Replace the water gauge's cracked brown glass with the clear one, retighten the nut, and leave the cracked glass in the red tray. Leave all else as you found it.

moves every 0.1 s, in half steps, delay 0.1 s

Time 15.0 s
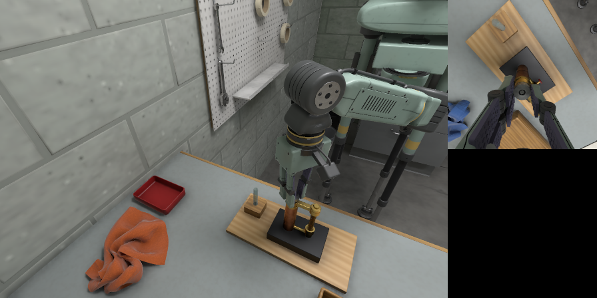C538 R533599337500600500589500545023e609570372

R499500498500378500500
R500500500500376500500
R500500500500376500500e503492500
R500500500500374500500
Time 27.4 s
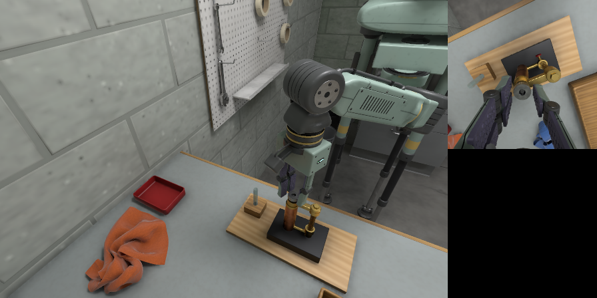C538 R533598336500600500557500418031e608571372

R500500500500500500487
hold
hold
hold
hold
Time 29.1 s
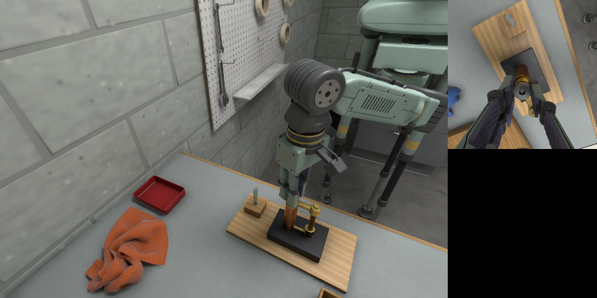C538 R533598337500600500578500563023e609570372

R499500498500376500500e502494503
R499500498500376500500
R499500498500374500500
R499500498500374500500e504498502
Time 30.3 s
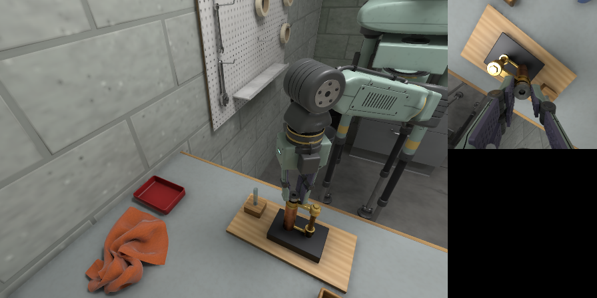C538 R532598337500600500402500480023e610568373

R500500500500376500500e501492502
R500500500500376500500
R500500500500374500500
R500500500500382500500e501494502
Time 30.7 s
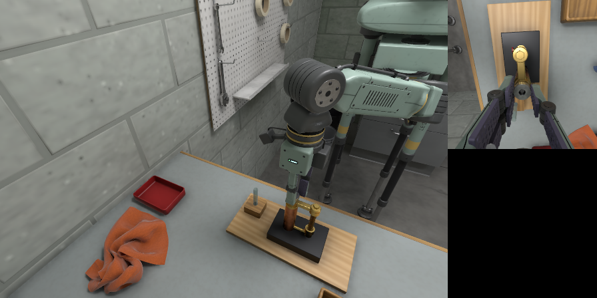C538 R532598337500600500452500412023e610566373

R500500500500424500500
R500500500500470500500
hold
hold
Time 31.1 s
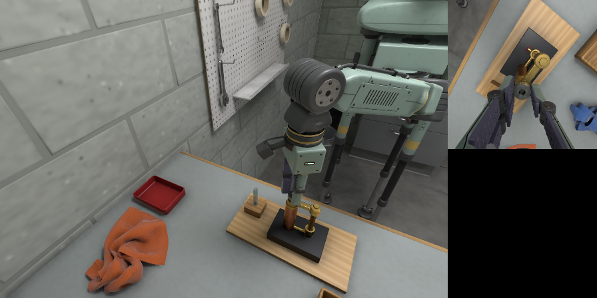C538 R533598337500600500506500400023e610566373

R500500500500506500510
R500500500500516500508
R500500500500554500500
R500500500500592500500
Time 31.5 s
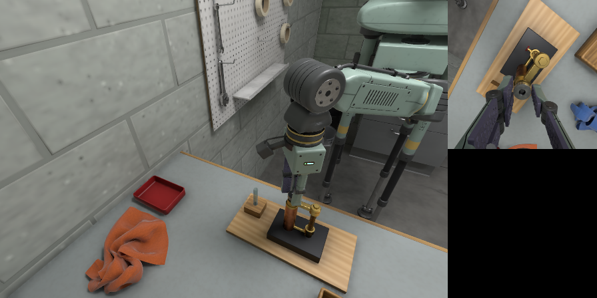C538 R532598337500600500502500400030e610566373

R500500500500614500500e499502498
R500500500500620500500
R500500500500620500500
R500502500500618500500e499504498
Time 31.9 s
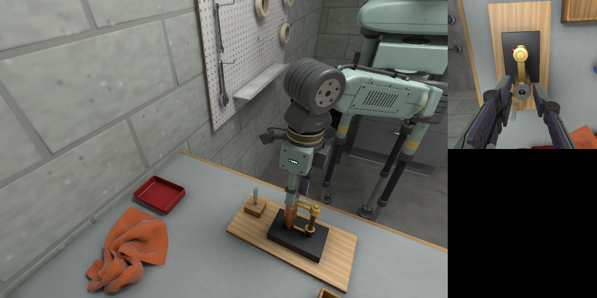C538 R533598337500600500435500424032e610567373

R499502498500620500500
R500500500500618500500
R500500500500616500500e500502500
R500500500500618500500
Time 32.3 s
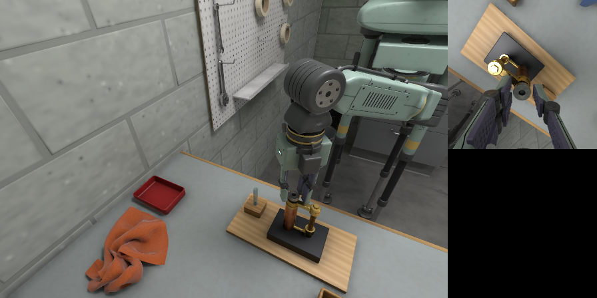C538 R532598336500600500400500497032e609568373

R500498500498618501500
R500500500500618500500
R500500500499618498500e500500503
R500500500500612500500
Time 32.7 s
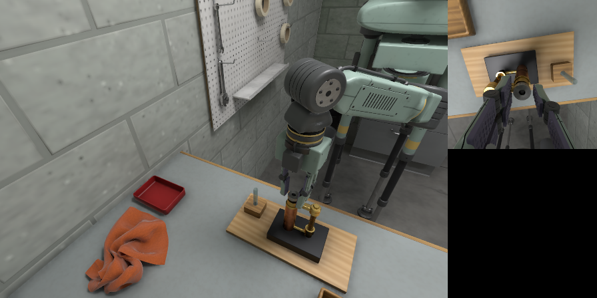C538 R533598336500600500431500572032e609569372

R500500500500574500500
R500500500500528500500
hold
hold
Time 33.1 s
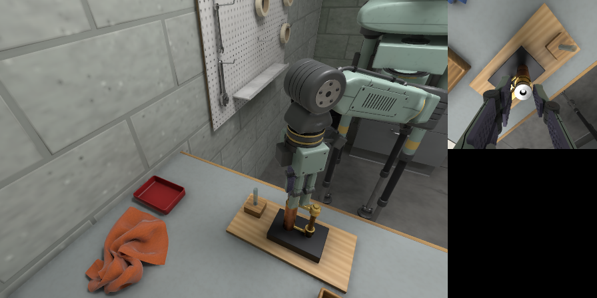C538 R533598336500600500477500597032e609569372

R500500500500498500487
hold
R500500500500500500500
hold
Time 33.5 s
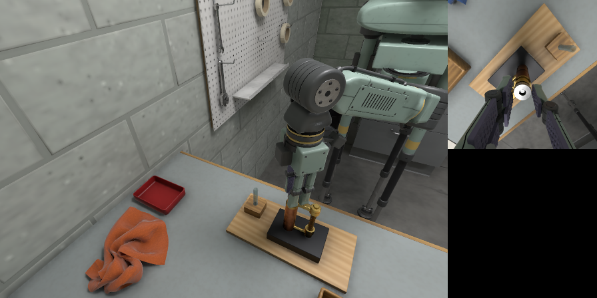C538 R532598337500600500477500597025e609569372

hold
hold
R502500499500492500495
R500500500500452500500
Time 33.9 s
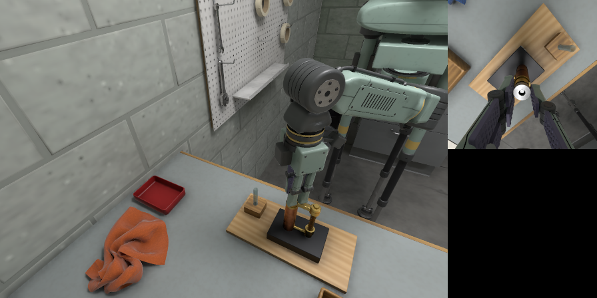C538 R532598337500600500477500597023e609569372

R500500500500410500500e503494500
R500500500500384500500
R500500500500380500500
R500500500500380500500e501496502
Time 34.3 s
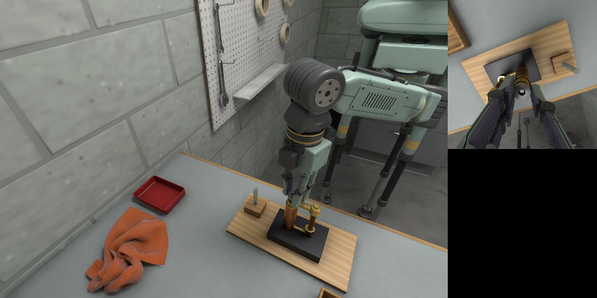C538 R532598337500600500431500573023e609568372

R501500502500378500500
R501500502500378500500
R501500502500380500500e504494502
R501500502500380500500
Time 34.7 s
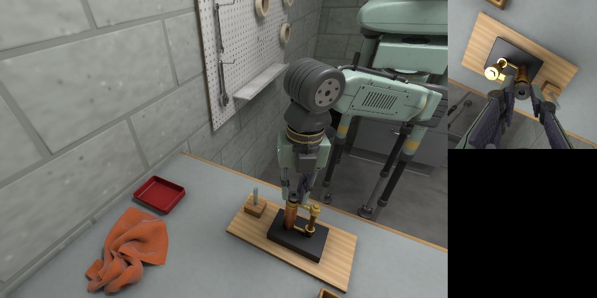C538 R532598336500600500400500496023e610568372

R501500502500378500500
R501500502501378502500e502494499
R500500503501380502500
R498496501501382502500e501490504
